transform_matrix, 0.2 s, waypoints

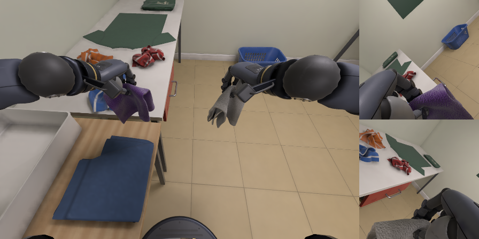R 481 -148 1071, 27 9 -96, 90 33 28, 4, tips 10 41 122, 23 57 125, 5 62 126, -13 56 122, -28 54 109. L 492 152 1073, 28 -9 -96, -90 33 -29, 5, tips 18 -41 123, 20 -62 126, 4 -60 126, -13 -53 122, -28 -55 109. Base. Head 0 52. Camera 127 0 1393, 62 0 -79, 0 -100 0
right matrix: -0.343 0.901 0.266 0.481 0.939 0.332 0.089 -0.148 -0.008 0.281 -0.960 1.071; gripper: 0.004; thumb: 0.010 0.041 0.122; index: 0.023 0.057 0.125; middle: 0.005 0.062 0.126; ring: -0.013 0.056 0.122; little: -0.028 0.054 0.109
left matrix: -0.345 -0.897 0.277 0.492 -0.938 0.332 -0.095 0.152 -0.007 -0.293 -0.956 1.073; gripper: 0.005; thumb: 0.018 -0.041 0.123; index: 0.020 -0.062 0.126; middle: 0.004 -0.060 0.126; ring: -0.013 -0.053 0.122; little: -0.028 -0.055 0.109
base: 0.000 0.000 0.000
head: -0.001 0.902

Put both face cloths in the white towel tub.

right matrix: -0.342 0.901 0.268 0.481 0.939 0.331 0.089 -0.148 -0.008 0.282 -0.959 1.072; gripper: 0.000; thumb: 0.019 0.067 0.111; index: 0.020 0.041 0.119; middle: 0.005 0.051 0.121; ring: -0.012 0.053 0.121
left matrix: -0.346 -0.896 0.278 0.491 -0.938 0.333 -0.095 0.152 -0.007 -0.294 -0.956 1.074; gripper: 0.000; thumb: 0.018 -0.067 0.110; index: 0.020 -0.042 0.118; middle: 0.005 -0.051 0.121
base: 0.051 0.000 0.000
head: -0.003 0.901
